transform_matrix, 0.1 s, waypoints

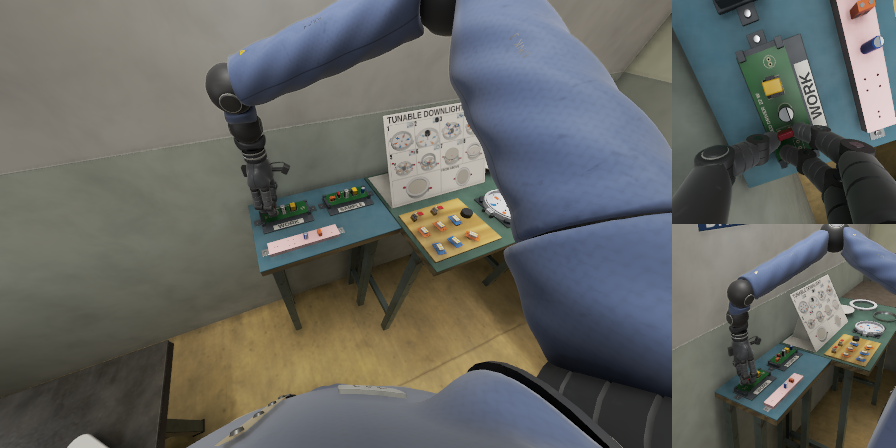R 694 122 47, -2 -2 -100, -98 18 2, 6, tips 0 -16 177, 15 19 178, -15 6 176. Camera 135 -13 555, 66 -9 -74, -14 -99 0
matrix: -0.179 -0.984 -0.024 0.694 -0.984 0.179 -0.022 0.122 0.026 0.020 -0.999 0.047; gripper: 0.006; thumb: 0.000 -0.016 0.177; index: 0.015 0.019 0.178; middle: -0.015 0.006 0.176

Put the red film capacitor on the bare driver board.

matrix: -0.179 -0.984 -0.024 0.694 -0.984 0.179 -0.023 0.120 0.027 0.019 -0.999 0.046; gripper: 0.000; thumb: 0.000 -0.009 0.174; index: 0.015 0.009 0.175; middle: -0.015 0.005 0.176
